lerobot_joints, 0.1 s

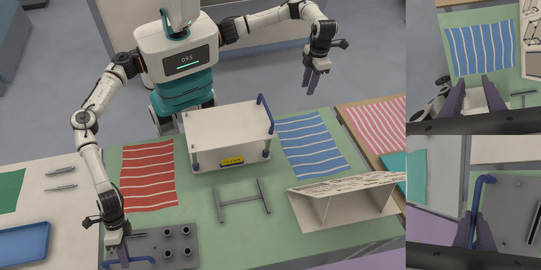R joints 89 46 -105 51 -96 48 -60, 702 -497 102, 50 -17 -85, -80 27 -53, 13. L joints 134 66 -115 94 -73 102 -78, 440 404 310, 6 -1 -100, 97 -24 7, 38. Torso joints 386. Base. Camera 1022 -284 1142, -55 20 -81, 41 91 -5
{"right_j1.pos": 89.4, "right_j2.pos": 46.4, "right_j3.pos": -105.3, "right_j4.pos": 51.0, "right_j5.pos": -95.8, "right_j6.pos": 48.5, "right_j7.pos": -60.4, "right_grip.pos": 10, "left_j1.pos": 134.2, "left_j2.pos": 66.4, "left_j3.pos": -114.6, "left_j4.pos": 93.9, "left_j5.pos": -72.9, "left_j6.pos": 101.6, "left_j7.pos": -77.7, "left_grip.pos": 30, "t1.pos": 386.3, "forward.pos": 0.0, "left.pos": 0.0, "turn_left.pos": 0.0}

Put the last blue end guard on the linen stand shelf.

{"right_j1.pos": 97.3, "right_j2.pos": 51.4, "right_j3.pos": -107.5, "right_j4.pos": 61.0, "right_j5.pos": -97.3, "right_j6.pos": 54.0, "right_j7.pos": -56.6, "right_grip.pos": 0, "left_j1.pos": 134.0, "left_j2.pos": 66.4, "left_j3.pos": -114.3, "left_j4.pos": 94.0, "left_j5.pos": -73.0, "left_j6.pos": 101.7, "left_j7.pos": -77.6, "left_grip.pos": 30, "t1.pos": 386.5, "forward.pos": 0.0, "left.pos": 0.0, "turn_left.pos": 0.0}
